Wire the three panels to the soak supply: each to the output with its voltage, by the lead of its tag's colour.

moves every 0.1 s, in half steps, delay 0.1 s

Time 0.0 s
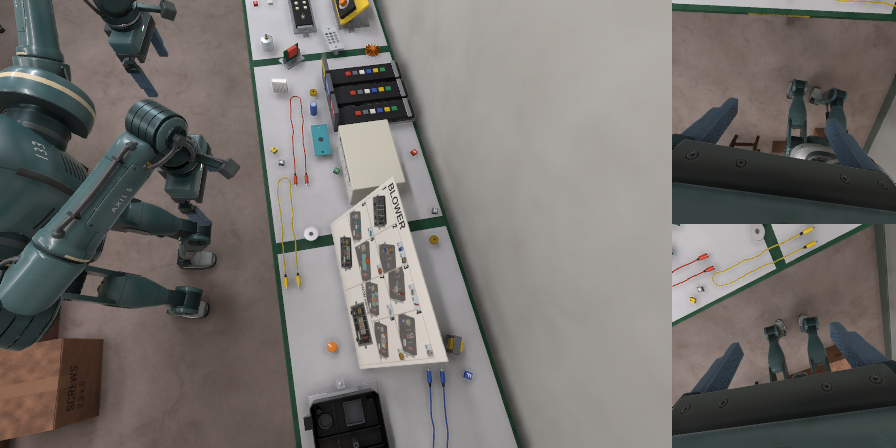C569 R438651325501600500498500400110e396610264 L398648400499600500499500400110e342607447

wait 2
L501500499499498499500
L502502496496494498500
L504504493492488497500
L507504490489484497500
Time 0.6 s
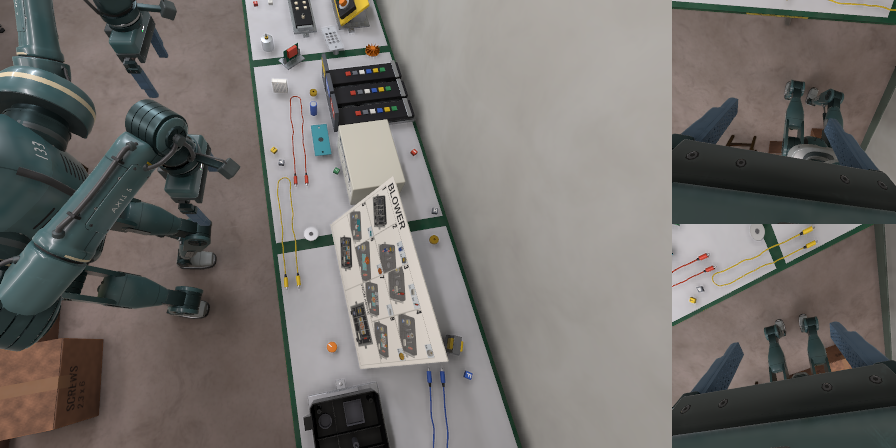C569 R438651325501600500498500400110e396610264 L399649399500600498502498400110e342607448

L507506487486480497500e491506505
L509506483480476497500e487508507
L510504482477472497500e487512510
L513504479475468497500e487514512
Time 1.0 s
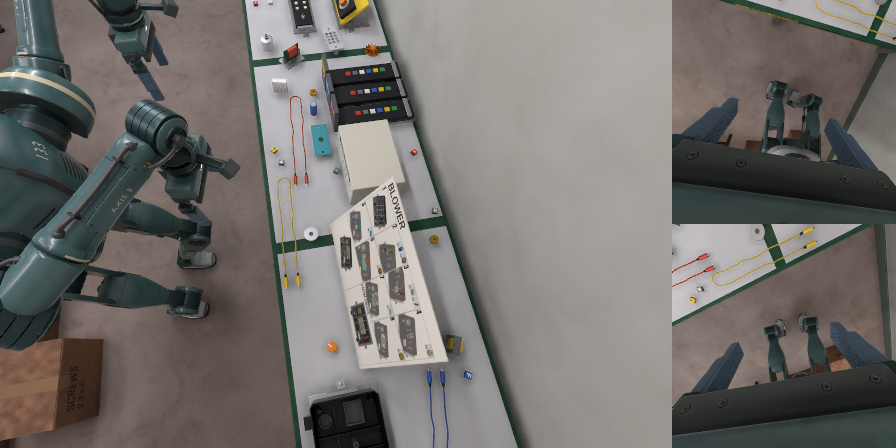C569 R438651325501600500498500400110e396610264 L400650396503599488516488402110e340609449

L516502476470464498500e487516512
L519500474466458499500e487520515
L521496472462456500500e485522517
L523492472459452503500e484522515
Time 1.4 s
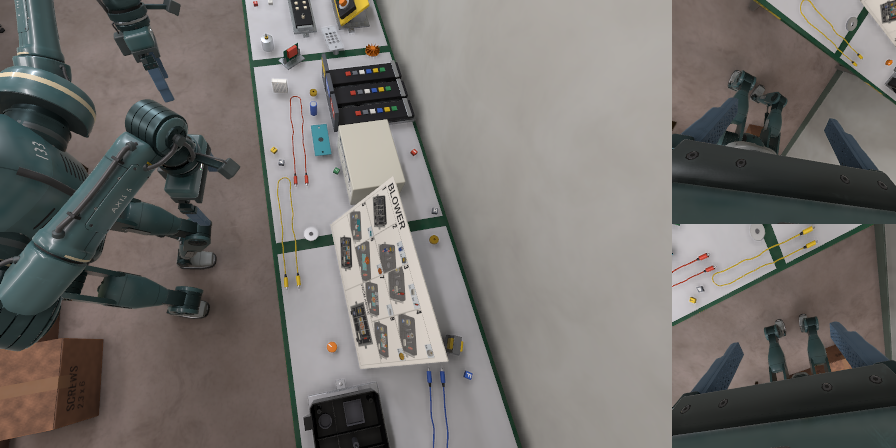C569 R438651325501600500498500400110e396610264 L404650390512593466545464418110e338612452

L526488470453450506500e484526515
L529484470449448510500e485530517
L532478473444444514500e487532518
L535472475440444518500e487532518
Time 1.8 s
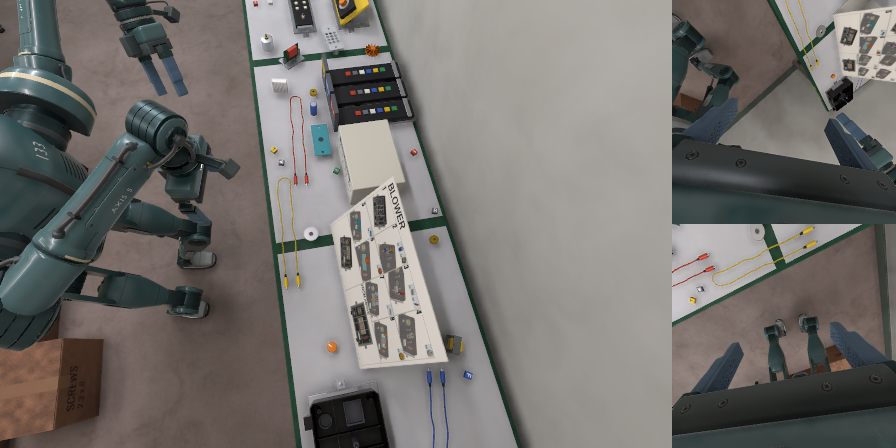C569 R438651325501600500498500400110e396611264 L410647384524577442573446459110e335618455

L536466480436444522500
L539462485430446528500
L541458491424446533500
L542456498420448538500
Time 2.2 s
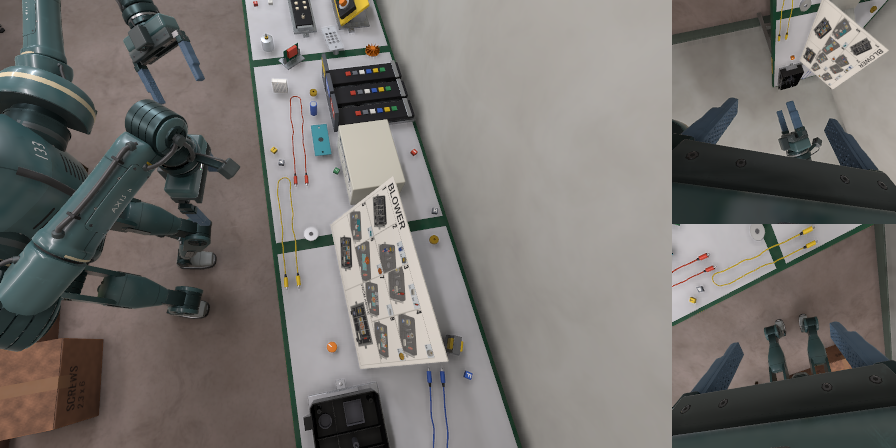C569 R438651325501600500498500400110e396610264 L418639380541549423588457519110e332625459

L544454505416452539500e497546517
L545456515411456543500e504550516
L546462525405458549500e500546514
L547466532402462551500e505544511
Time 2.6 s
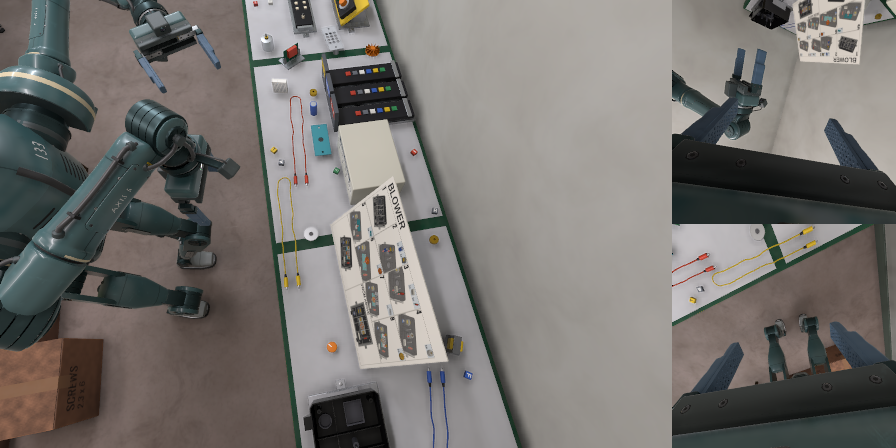C569 R438651325501600500498500400110e396610264 L428630382559515421578514561110e331634462

L547474538400466551500e510546510
L547486544397470551500
L547496546394474551500
L547508549394478551500
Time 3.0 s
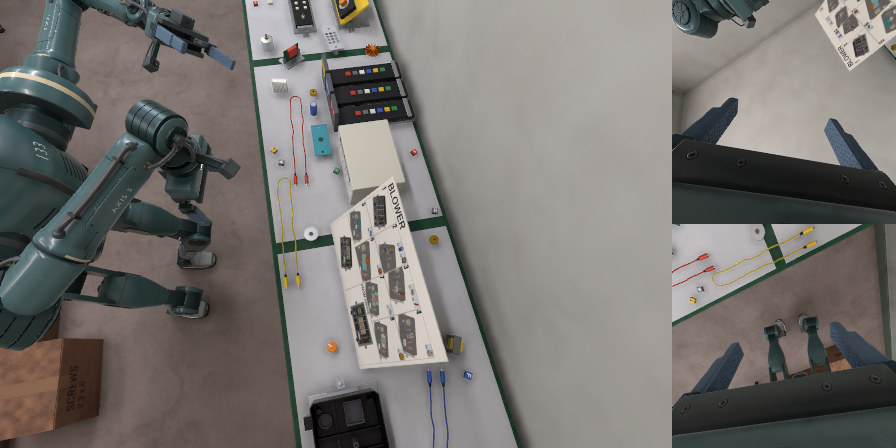C569 R438651325501600500498500400110e396611264 L437625389575490435549575545110e333644464

L543524548395480550500e524542505
L538536546394480548500
L534548542394480545500
L530560535396480544500
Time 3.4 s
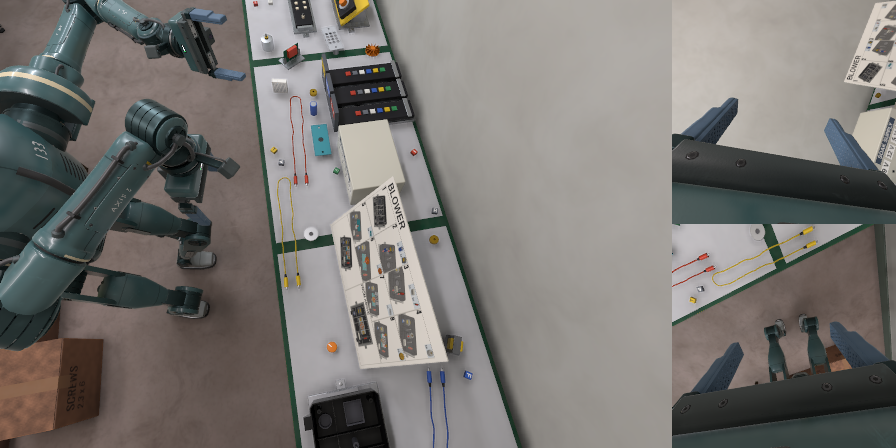C569 R438651325501600500498500400110e396610264 L446629399590481461511597476110e338653465

L523570527400480543500
L515578522404478541500e533528497
L509586516406474540500e535522497
L503588509411472537500e538518494
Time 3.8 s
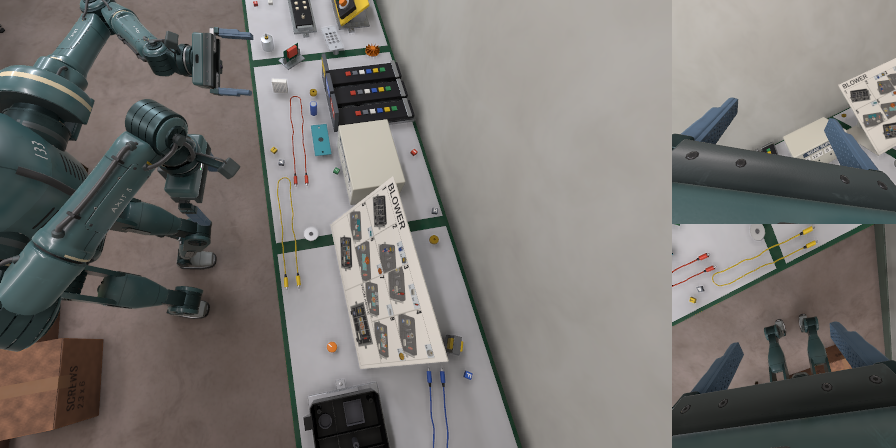C569 R438651325501600500498500400110e396610264 L452647406599496490493546412110e345660465

L496598501420468540500e544520491
L493608493441470548500e551518487
L495606483477484555500e551512487
L496592476504502557500e547506488
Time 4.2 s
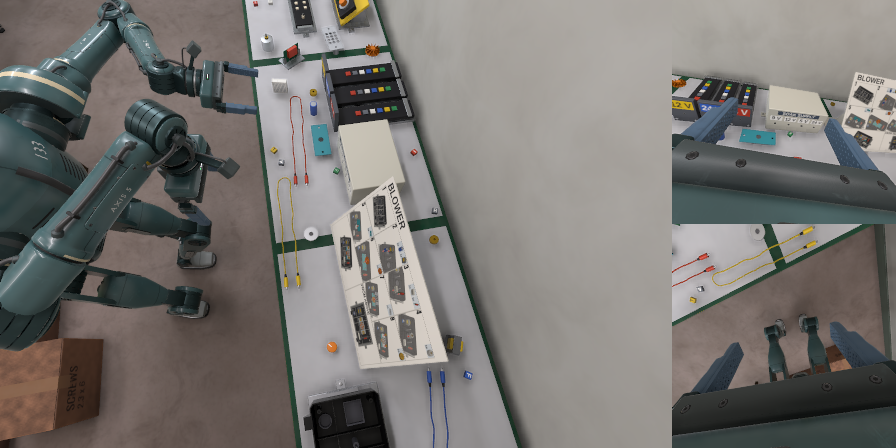C569 R438651325501600500498500400110e396610264 L451669405595529506507497400110e354664463

L489576469516516554500e543502487
L481566463517522550500e541500483
L476558460516526549500e539496485
L471552458514528547500e540492484
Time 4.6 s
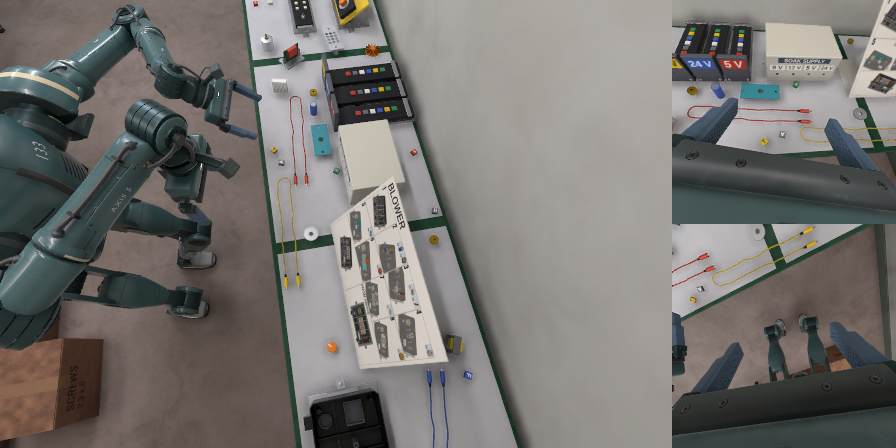C569 R438651325501600500498500400110e395610264 L448685398578563501494509401110e364665459

L467540460514530544500e539488483
L461532459513532540500e533488485
L459526462510532537500e529488487
L460520466510532534500e530490482
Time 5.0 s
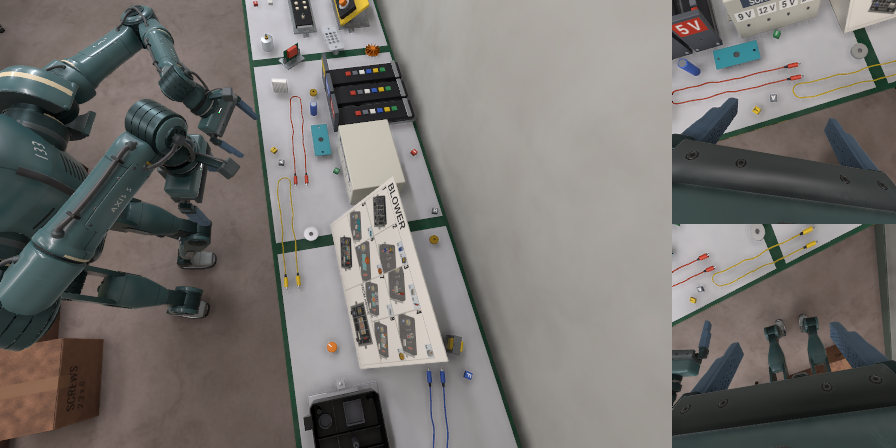C569 R438652325501600500498500400110e396610264 L440693390553584494467514407110e372663456

L463512469511532531500e529486484
L463510472508530528500e526486484
L464506476505528526500e519488491
L467502479504526524500e519486488
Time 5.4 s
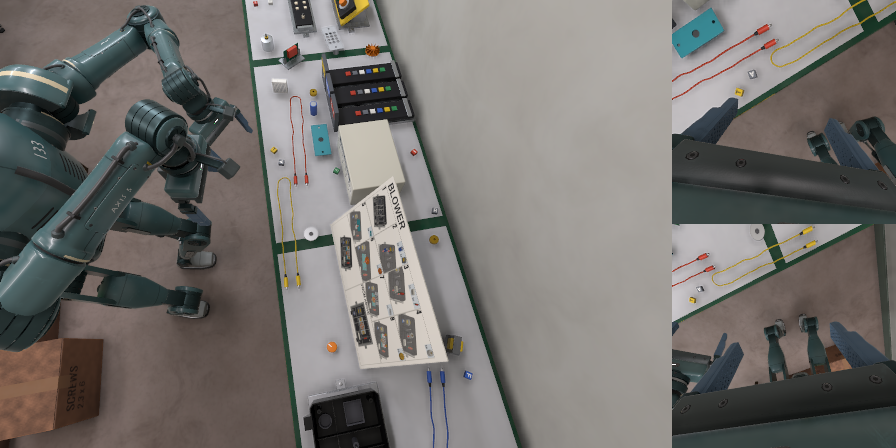C569 R438651325501600500498500400110e396610264 L432696383531595491444510418110e378660452

L471498484504522521500e517488489
L475496485504520516500e514486492
L478500488501516513500
L483498491501512510500
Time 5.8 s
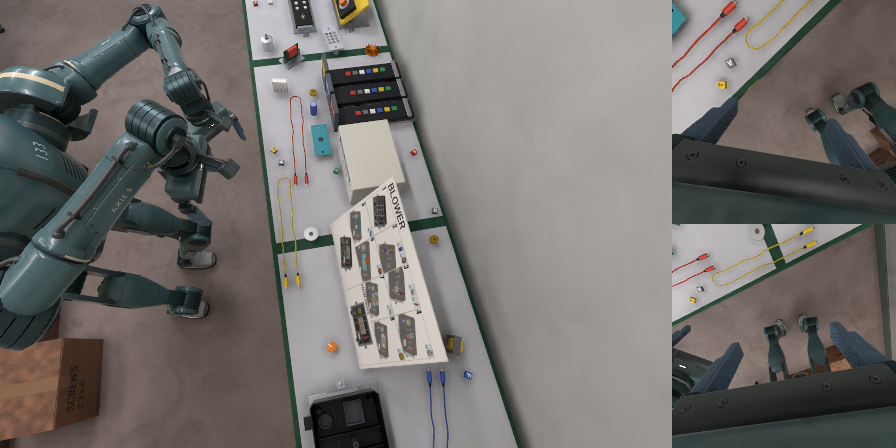C569 R438651325501600500498500400110e395611264 L425696380515598490430504429110e381657450

L487498495501510507500
L492498497501506507500
hold
L499500499500502500500
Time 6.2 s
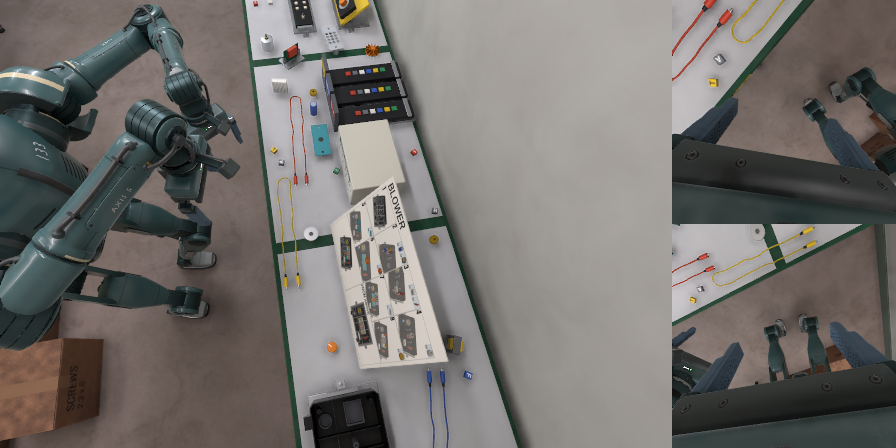C569 R438651325501600500498500400110e395611264 L423695379509599490425500433110e383657449

hold
L500500500
hold
R500496500e501494499 L501498501e500490500
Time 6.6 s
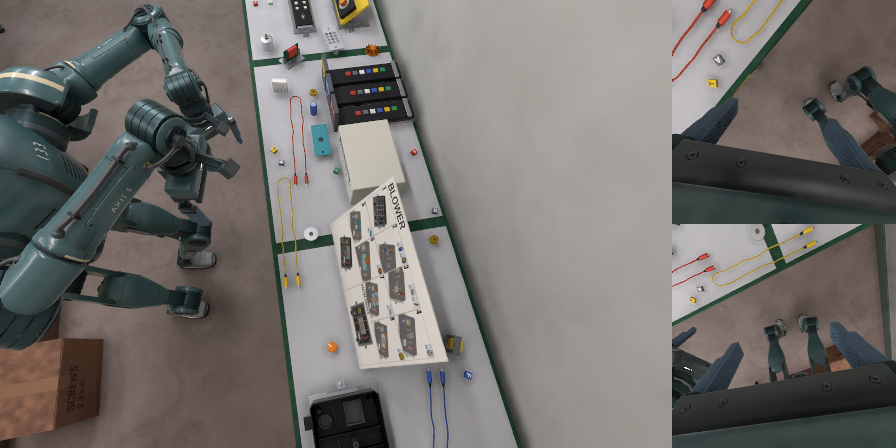C569 R438651325501600500498500400110e395611264 L423695379509599490425500434110e383657449

R500486500e501482499 L500486500e500480500
R500470500e500468500 L500468500e500468500
R500456500e499460501 L500456500e501458499
R500446500e498456504 L500446500e501452499
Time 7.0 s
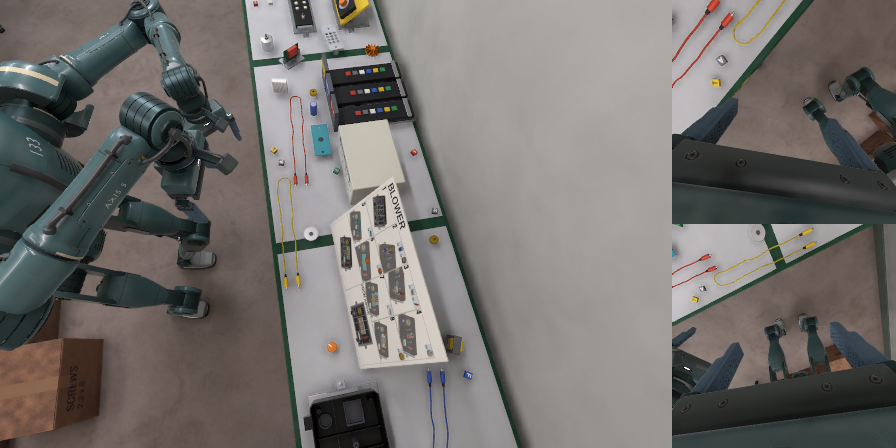C569 R438647325501600500498500400110e396607264 L423691379509599490425500434110e383653449

R500450500e499458501 L500452500e501456499
R500458500e500458500 L500458500e501460499
R500462500e500458500 L500460500e500460500
R500462500e501460499 L500462500e500460500
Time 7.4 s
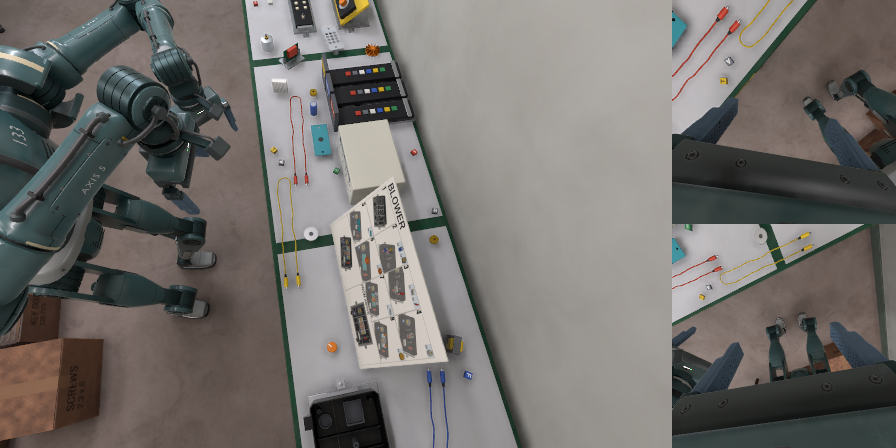C569 R438637325501600500498500400110e395598265 L423681379509599490425500434110e383643449

R500470500e503462497 L500472500e499462501
Re502478496 L500488500
hold
L500500500
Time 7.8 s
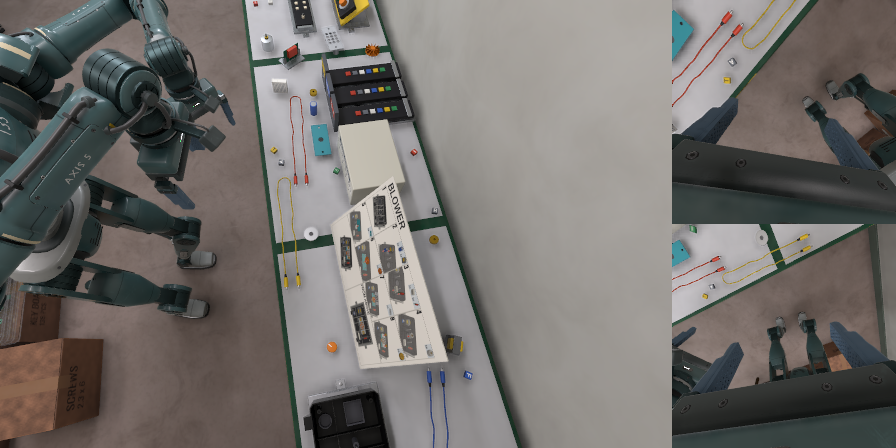C569 R438631325501600500498500400110e396590264 L423675379509599490425500434110e382636449

hold
hold
hold
B501502500
